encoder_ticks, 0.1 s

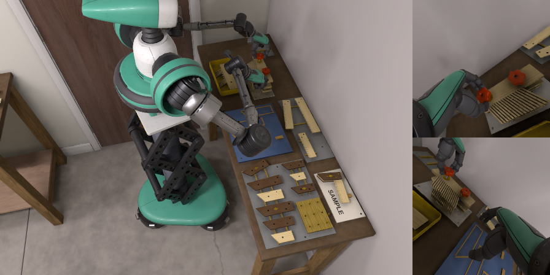R joints 45 43 -65 131 22 -94 75, 392 -79 994, 2 2 -100, 100 -6 2, 80, tips 15 -1 124, 24 94 125, 7 95 126, -10 40 66, -22 39 59. L joints 44 32 -47 98 34 -73 31, 548 107 981, 0 -1 -100, -97 25 0, 28, tips 15 -24 124, 24 -68 126, 6 -66 125, -10 -43 56, -22 -42 51. Torso joints 362. Base. Camera -215 -915 2033, 23 54 -81, 89 -45 -4
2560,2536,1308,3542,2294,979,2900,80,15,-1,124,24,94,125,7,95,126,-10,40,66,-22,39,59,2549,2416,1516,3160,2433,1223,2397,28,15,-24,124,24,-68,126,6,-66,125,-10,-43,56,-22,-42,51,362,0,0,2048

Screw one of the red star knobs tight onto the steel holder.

2560,2536,1308,3541,2294,979,2900,80,14,-1,124,24,94,125,7,95,126,-10,41,66,-21,39,59,2547,2416,1515,3160,2432,1225,2398,13,17,-47,118,22,-55,122,6,-57,122,-10,-43,56,-22,-42,51,362,0,0,2048
